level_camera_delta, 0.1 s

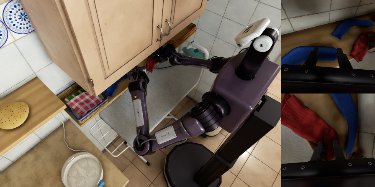R 88 970 1016, -31 76 57, -37 -65 66, 24. L -60 911 848, -26 50 83, 96 0 29, 44. Base. Camera 2140, -1 81 58, 100 2 0

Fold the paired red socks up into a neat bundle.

R504498493500500500500 L500500500 B500500500
